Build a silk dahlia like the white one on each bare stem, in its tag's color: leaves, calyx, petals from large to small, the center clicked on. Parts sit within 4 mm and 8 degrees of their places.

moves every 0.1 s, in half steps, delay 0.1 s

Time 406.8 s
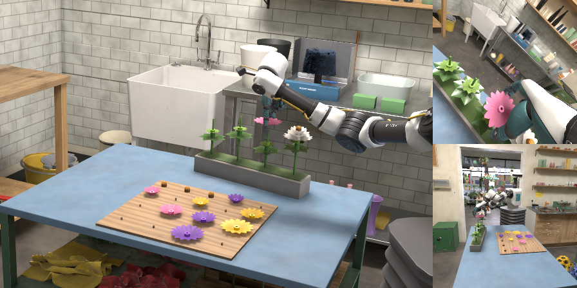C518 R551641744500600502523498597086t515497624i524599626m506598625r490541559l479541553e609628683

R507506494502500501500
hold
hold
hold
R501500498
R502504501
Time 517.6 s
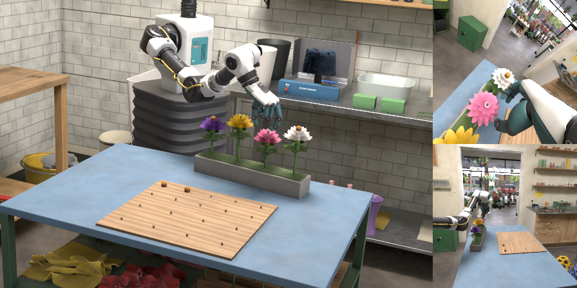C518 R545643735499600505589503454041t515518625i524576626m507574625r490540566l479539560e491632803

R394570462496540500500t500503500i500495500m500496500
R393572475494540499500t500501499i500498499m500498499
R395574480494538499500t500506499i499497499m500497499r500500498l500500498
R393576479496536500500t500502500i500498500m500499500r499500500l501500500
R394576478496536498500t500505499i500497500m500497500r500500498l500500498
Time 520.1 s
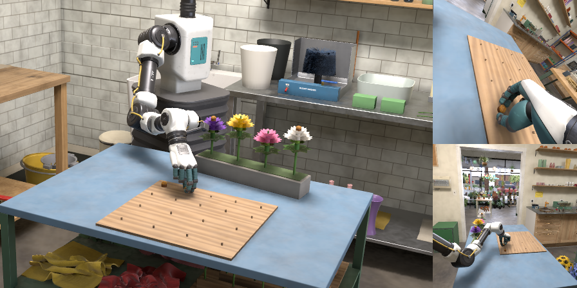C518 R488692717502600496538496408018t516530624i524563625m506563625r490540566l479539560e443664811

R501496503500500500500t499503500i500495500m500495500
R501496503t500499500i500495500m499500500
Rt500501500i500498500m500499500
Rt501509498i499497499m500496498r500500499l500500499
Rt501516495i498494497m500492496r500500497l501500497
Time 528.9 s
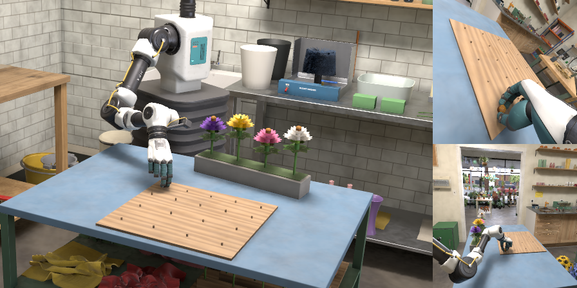C518 R469692725501600496524496403013t515531624i524560625m506559626r490541567l479539559e418663816

Rt500501500i500499500m500498499
Rt501508498i499497498m500494498r500500499l500500499
Rt501511497i499496498m500493498r500500497l501500497
Rt501511497i499495498
Rt501512496i499494498m499493497r500500497
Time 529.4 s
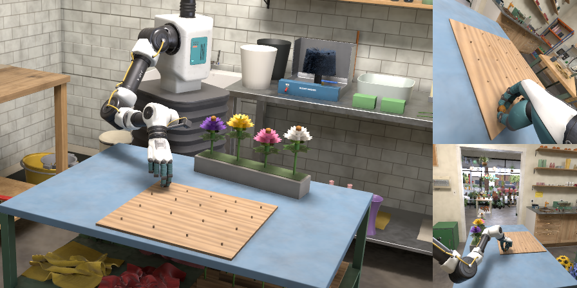C518 R469692725501600496524496403011t515532624i524558625m506558625r490541566l479539559e418662816

Rt501514496i498493498m499492497r500500497l501500497
Rm499491496r500500497
Rt501514496r500500497
Rr500500497l500500498
Rt501515495i499492497
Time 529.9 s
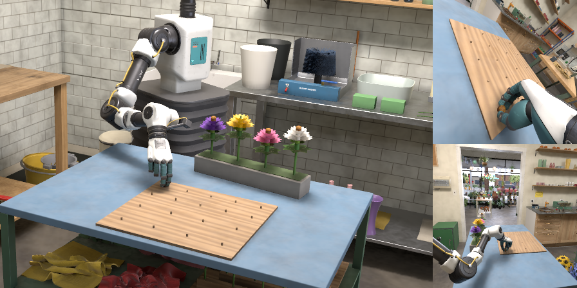C518 R469692725501600496524496403009t515534624i523558625m506558625r490540561l480539554e418662816

Rr500501497l500501498
Rm500491496
Rt501516495l500501499
Rr499501498l500501499
R502498501t501517494
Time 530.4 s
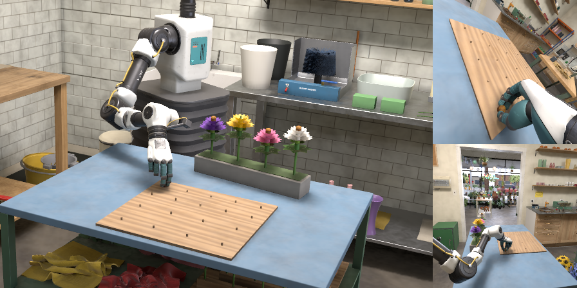C518 R469692725501600496524496403009t515534624i524557625m506557625r490541557l479540552e418662816

R502500501i498492497m499490495l500501499
Rr500502499
Rt501519493i498491497l500501500
Rm500490495
hold
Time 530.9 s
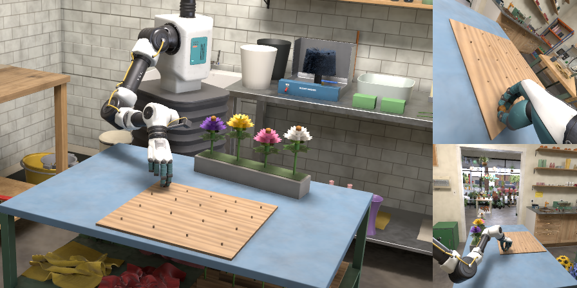C518 R469692725501600496524496403008t515534624i524557625m505557625r490543556l478542551e418663816

R499490502
R501470503
R512444503
R534420507
R556406512499496502500
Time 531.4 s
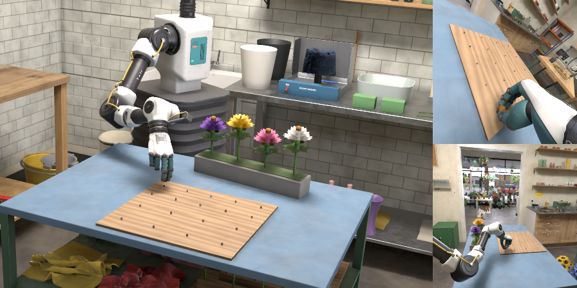C518 R470685725501600496524496403008t515534624i524557625m506557625r490544556l478542551e418661814

R575398519499494502500
R586394520500494500500
R587396520500494500500
R586396520500494500500
R586396520500494500500
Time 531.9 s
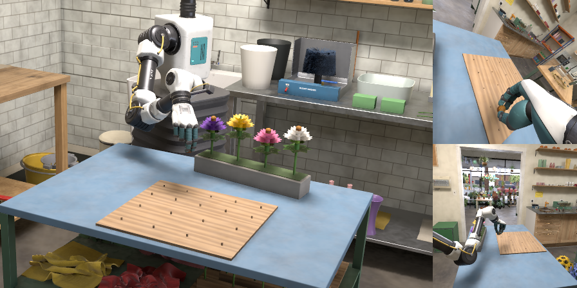C518 R490660729501600496528496404008t515534624i524557625m506557625r490544556l478542551e442661808

R587396522500494500500
R587400527500492500500
R590410539500492500500
R590432559500494500500
R587458580500494500500
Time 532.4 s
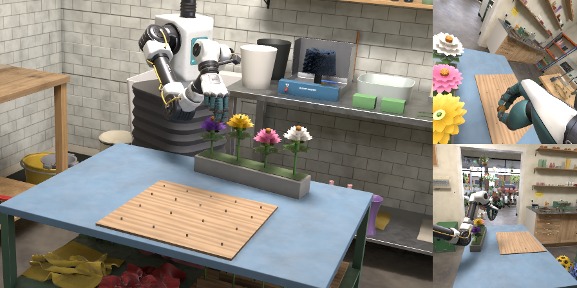C518 R510638735502600496533496406008t515534624i524557625m506557625r490544556l478542551e475650805

R577488595499494502500
R563506593500494500500
R545514576500496500500
R525508547
R511504520
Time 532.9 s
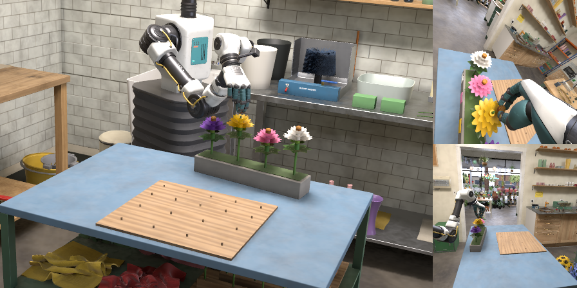C518 R527635755502600496538495407008t515534624i524557625m506557625r490544556l478542551e496651821

hold
hold
hold
hold
hold
R500494504
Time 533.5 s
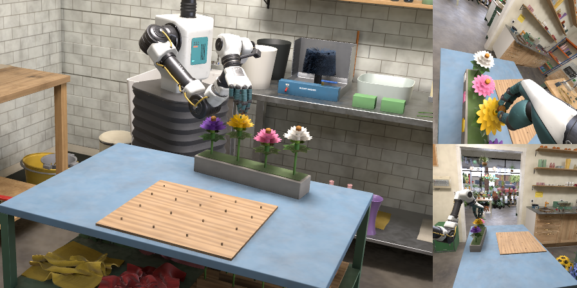C518 R529636757502600496538496407008t515534624i524557625m506557625r490544556l478542551e498651824

R500494504t500518493
R500496504
hold
hold
R500500504
